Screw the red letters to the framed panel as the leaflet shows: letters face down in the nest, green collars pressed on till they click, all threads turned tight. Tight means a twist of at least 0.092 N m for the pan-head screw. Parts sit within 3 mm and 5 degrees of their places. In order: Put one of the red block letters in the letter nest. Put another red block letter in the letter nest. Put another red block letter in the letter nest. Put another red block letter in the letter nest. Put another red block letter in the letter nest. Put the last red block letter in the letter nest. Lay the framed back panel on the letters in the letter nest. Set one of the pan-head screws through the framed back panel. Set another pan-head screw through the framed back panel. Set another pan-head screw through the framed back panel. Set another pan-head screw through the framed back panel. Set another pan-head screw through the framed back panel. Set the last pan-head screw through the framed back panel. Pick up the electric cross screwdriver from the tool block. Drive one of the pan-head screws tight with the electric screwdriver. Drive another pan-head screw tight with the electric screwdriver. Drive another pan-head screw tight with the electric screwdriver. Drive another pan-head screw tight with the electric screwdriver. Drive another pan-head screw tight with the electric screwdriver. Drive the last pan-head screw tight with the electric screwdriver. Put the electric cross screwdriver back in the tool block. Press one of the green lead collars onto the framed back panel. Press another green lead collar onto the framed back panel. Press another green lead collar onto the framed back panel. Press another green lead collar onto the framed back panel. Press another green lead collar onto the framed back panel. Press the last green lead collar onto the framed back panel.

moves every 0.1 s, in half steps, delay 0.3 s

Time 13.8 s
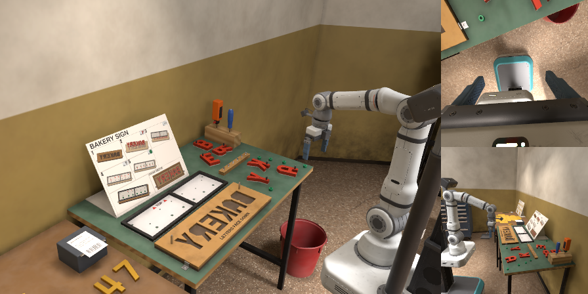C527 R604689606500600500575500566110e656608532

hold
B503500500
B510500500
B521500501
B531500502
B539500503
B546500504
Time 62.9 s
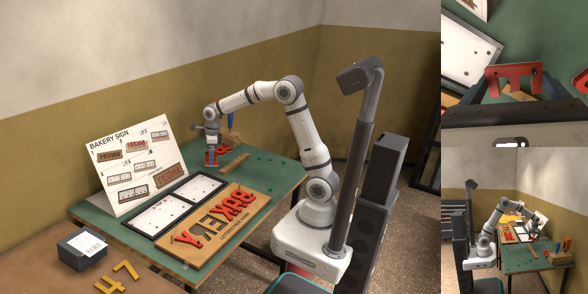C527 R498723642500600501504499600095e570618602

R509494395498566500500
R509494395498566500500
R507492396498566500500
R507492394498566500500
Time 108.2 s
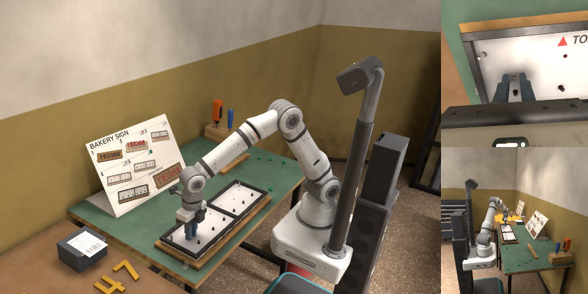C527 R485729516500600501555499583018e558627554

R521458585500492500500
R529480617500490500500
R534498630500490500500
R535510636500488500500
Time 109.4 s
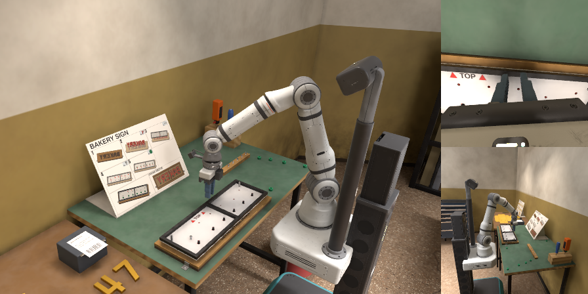C527 R501723578500600499538501592021e579613580

R534510640502488500500
R534510640502488500500
R535512638502488500500
R533510638502488500500
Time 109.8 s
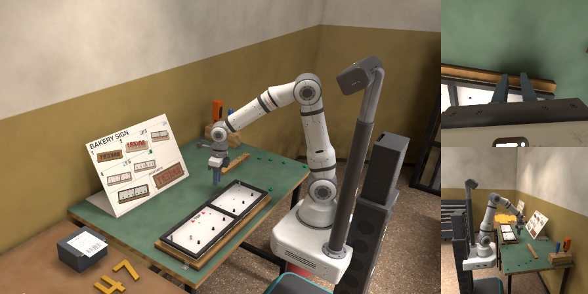C527 R508725609500600499529501596021e582612588

R533510638502488500500
R532510630502488498500
R528508615502490498500
R520506586502492500500
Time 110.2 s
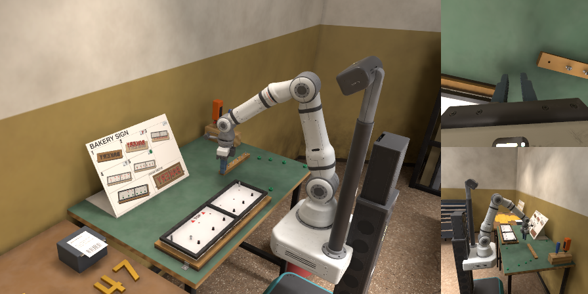C527 R515727637500600499521501598021e581613597

R514504560
R507502531
hold
hold
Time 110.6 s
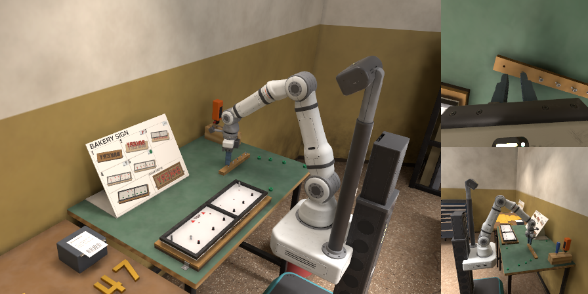C527 R519728653500600499517501599021e579616605

hold
hold
R500512500
R502524500
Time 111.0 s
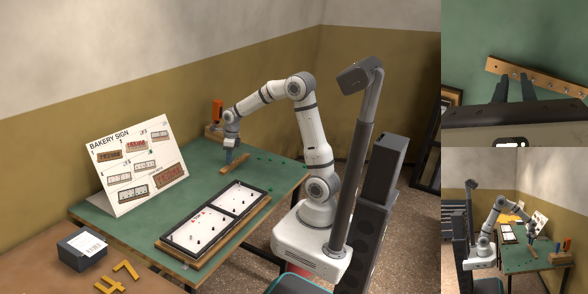C527 R519728653500600499517501599021e579616606

R502528500
R502522500
R500512500
hold
hold
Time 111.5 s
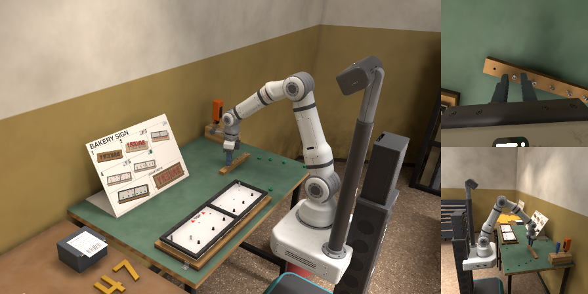C527 R519733653500600499517501599021e577617608

R502500500500500500479
hold
R500500500
hold
hold
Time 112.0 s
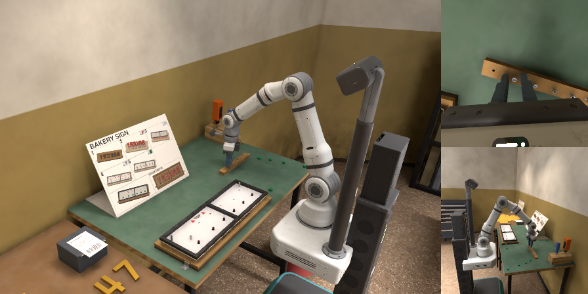C527 R519734653500600499517501599021e577617608

hold
hold
hold
R500476498
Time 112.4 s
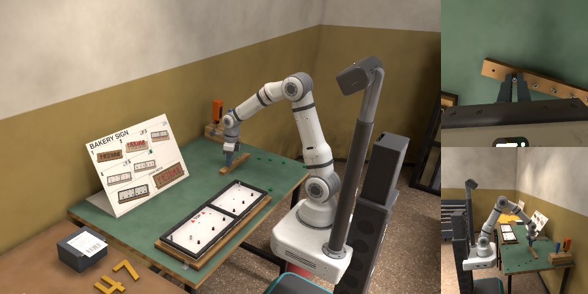C527 R519734653500600499517501599008e577617608

R498454492500498500500
R492434467502496500500
R486434438500494500500
R476452403500490500500
R471476381500488500500
R466492370500486498500
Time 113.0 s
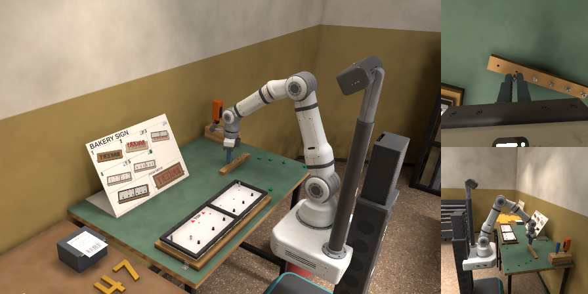C527 R517723647500600500515500599008e582614601

R466494370498486500500
R468496370498486500500
R468496368498486500500
R467496366498486500500
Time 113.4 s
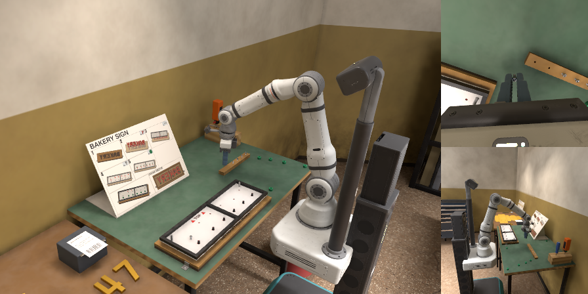C527 R512719626501600501507499600008e585611592

R466496368498486500500
R466494368498486500500
R466496368498486500500
R468496368498486500500
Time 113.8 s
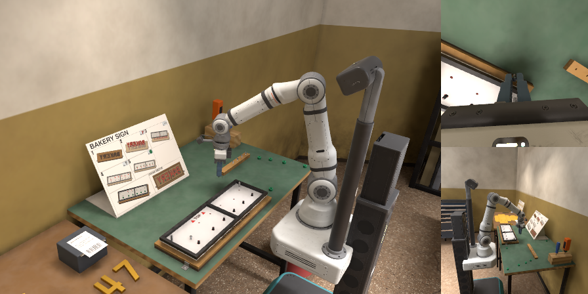C527 R506718599500600501497499600008e584611585

R468496368498486498500
R466494368498486500500
R466496368498486500500
R467498372498488500500
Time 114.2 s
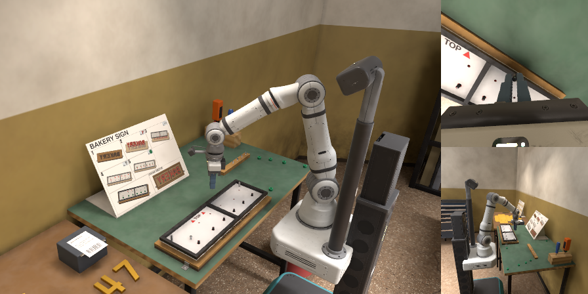C527 R500717573500600501487499599008e580612578

R469504382498488500500
R477526417
R487546454498496500500
R494552483
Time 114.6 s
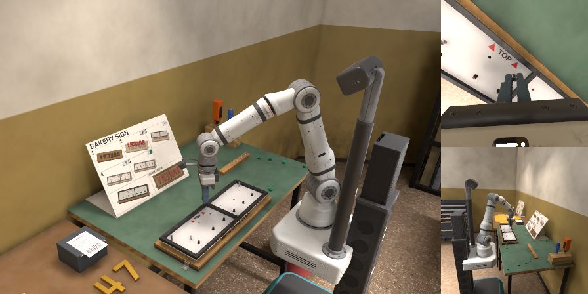C527 R493716544501600501477499597008e572616569

R499544494500498500500
R500524500
R500510502
hold
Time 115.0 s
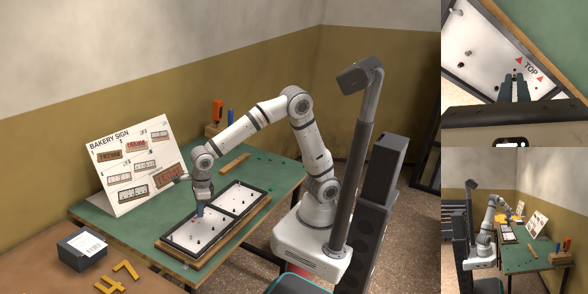C527 R491724538501600500476500597008e567619565

hold
hold
R498500500
R496504501
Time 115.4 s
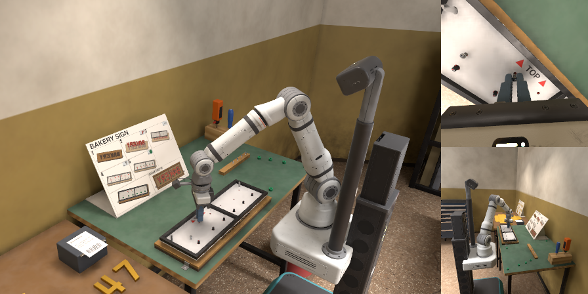C527 R492727538501600500475500597008e566619565

R496508501
R498510500
R500508500
hold
R500504500
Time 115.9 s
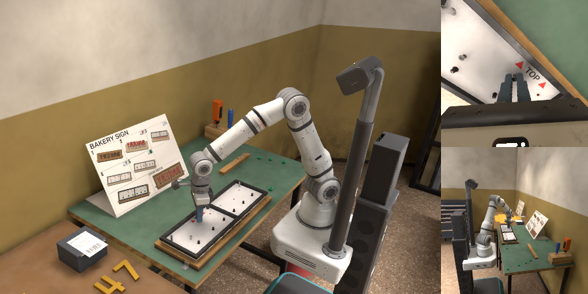C527 R491728538501600500475500597008e565620565

R500506500
R500506500
hold
R500502500500526500500
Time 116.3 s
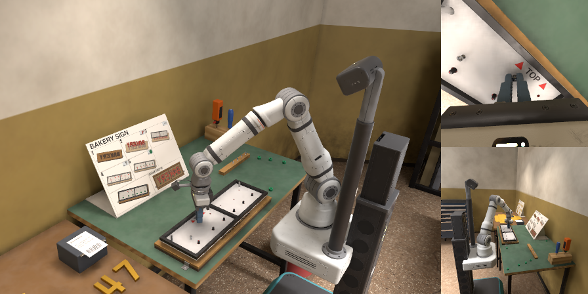C527 R491729538501600501475500597008e565620565

R500502500500570500500
R500502500500604500500
R500502500500618500500
R500502500500596500500
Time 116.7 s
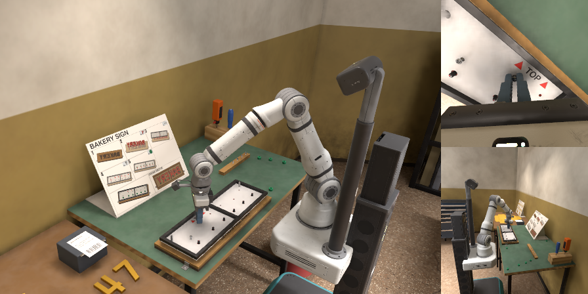C527 R491729538501600500505500600008e565620565

R500502500500552500500
R500502500500516500510
hold
hold
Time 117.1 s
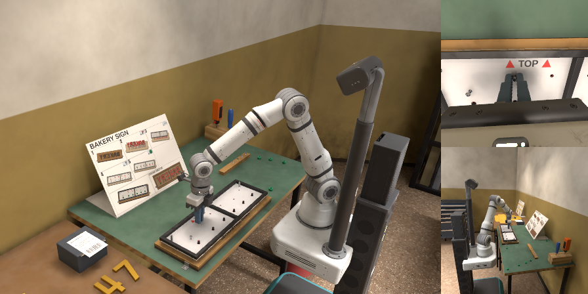C527 R491729538501600500555499584008e565620565

hold
hold
hold
R501476504
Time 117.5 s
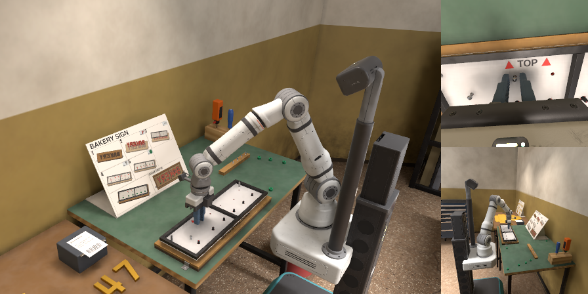C527 R491729538501600500555499584018e565620565

R503454514
R513446546500496500503
R523458583500492500500
R532480616500488500500
R538498631500488500500
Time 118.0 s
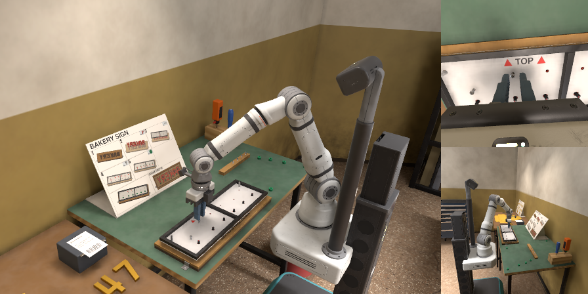C527 R493721544501600500553499585018e569618567

R539510635500488500500
R537512637500486500500
R539512637502486500500
R539512637502486500500
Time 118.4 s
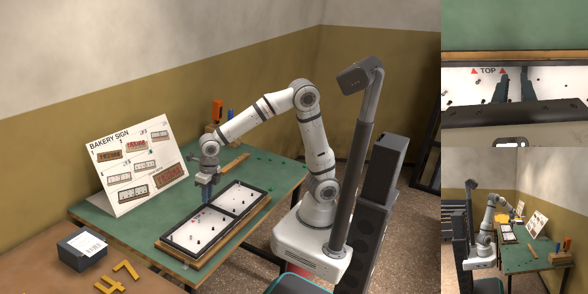C527 R500721570500600499546501589021e578613577

R539510637502488500500
R538512639502488502500
R538512639502486500500
R538512639502486500500
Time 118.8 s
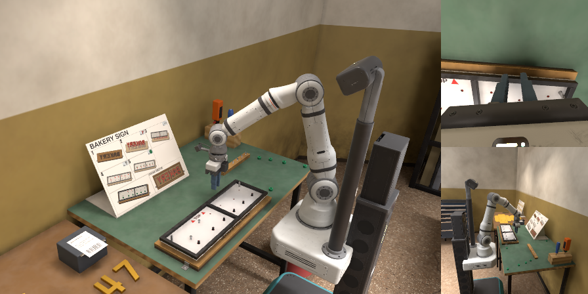C527 R506723594500600499538501592021e583612585

R538510639502486500500
R538510639502486500500
R537510637502486500500
R537512637502488500500
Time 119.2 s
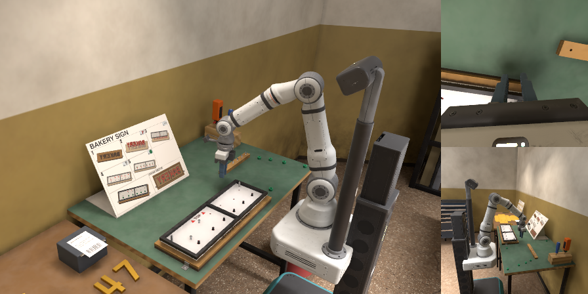C527 R514725622500600499530501596021e584612592

R535512627502488500500
R532510614502490500500
R524508587502492500500
R516504560502494500500
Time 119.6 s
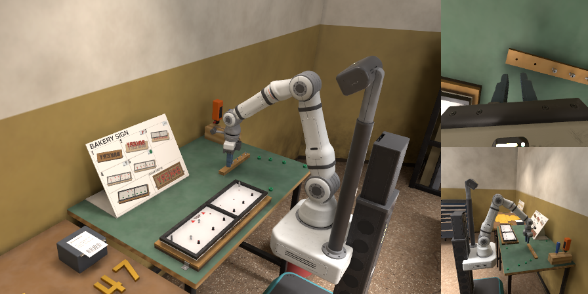C527 R521727648500600498521502598021e582614603

R507502531
hold
hold
hold
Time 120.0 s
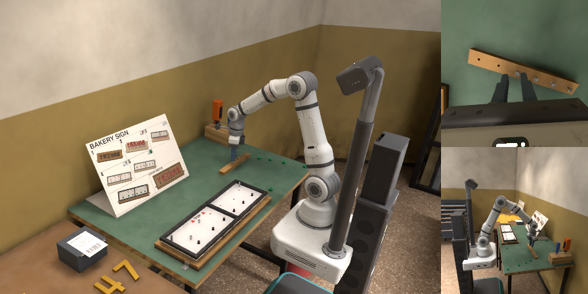C527 R525728661500600499517501599021e581616609

hold
R500512500502500502500
R500524498
R500528498
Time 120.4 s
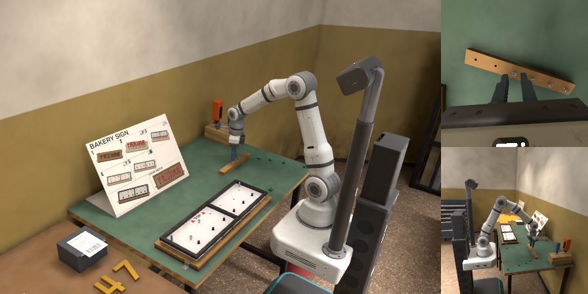C527 R525728662500600499517501599021e581616609

R498522500
hold
R500504500
hold
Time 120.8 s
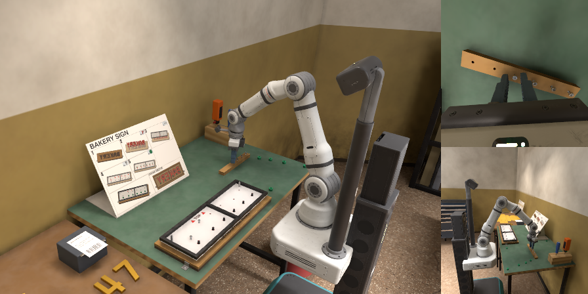C527 R525733661500600500517500599021e579617611

R500500500500500500479
hold
hold
hold
hold
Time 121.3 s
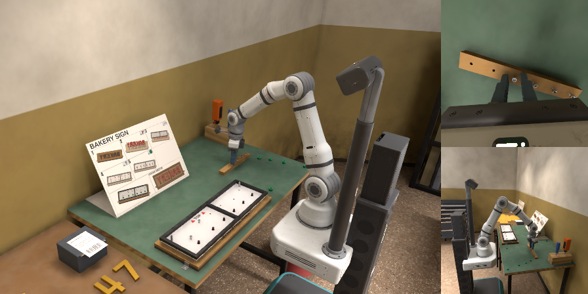C527 R524734662500600500517500599012e579618611

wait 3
R500476498
R498452490
R492432463500496500500
R486434429500492500500
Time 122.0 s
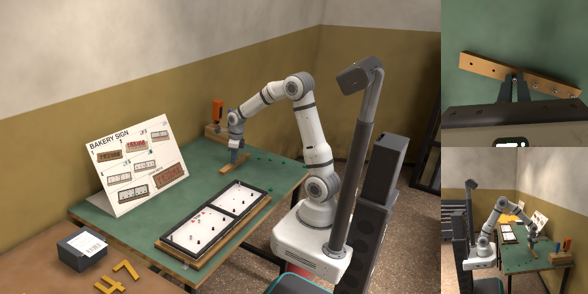C527 R524732661500600500517500599008e579617610

R476452395500488498500
R471476373500486498500
R469492363498484498500
R468494362498484500500
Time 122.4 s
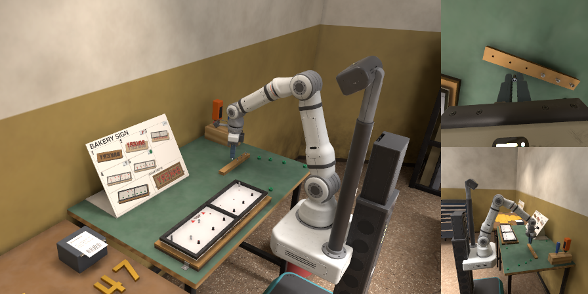C527 R521720646500600501511499599008e585613600

R468494362498484500500
R468494362498484500500
R468494362498486500500
R468494362498486500500
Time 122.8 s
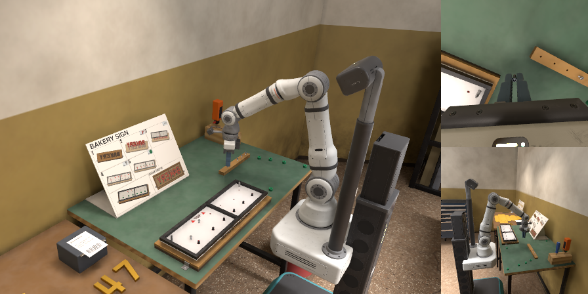C527 R515718618501600501500499600008e589610590

R468494362498484500500
R468494362498484500500
R468494362498484500500
R468494362498484498500
